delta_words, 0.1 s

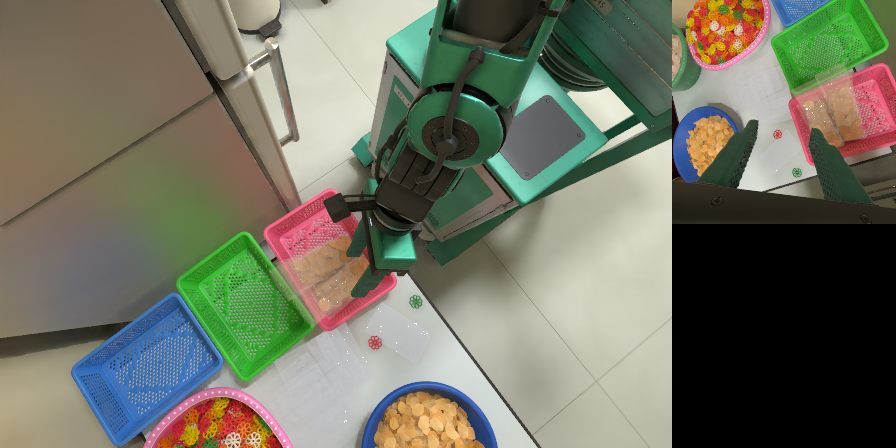R 36 615 39, -23 90 -37, -9 36 93, 63. Camera 1088, 0 98 19, 100 0 0

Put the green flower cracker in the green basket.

R right 15 down 38 near 22 tipnear 1 ccw 9 tipleft 3
